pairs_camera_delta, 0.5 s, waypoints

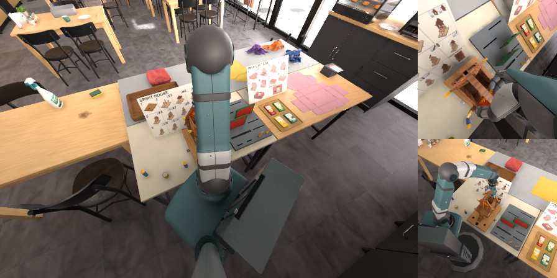R -65 -179 783, -52 74 44, 71 8 70, 35, tips 16 23 124, 23 72 98, 5 74 103. Base. Head -51 58. Camera 864, 0 -53 -85

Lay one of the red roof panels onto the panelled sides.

position x=+56 y=-19 z=+10 rotation rx=+1.6 ry=+12.5 rz=+17.1 thumb thumb_x=+1 thumb_y=-1 thumb_z=+0 index index_x=+0 index_y=+0 index_z=+0 middle middle_x=+0 middle_y=+0 middle_z=+0 | base forward=+0 left=+0 turn_left=+0.0 | head pan=+0.1 tilt=+0.0
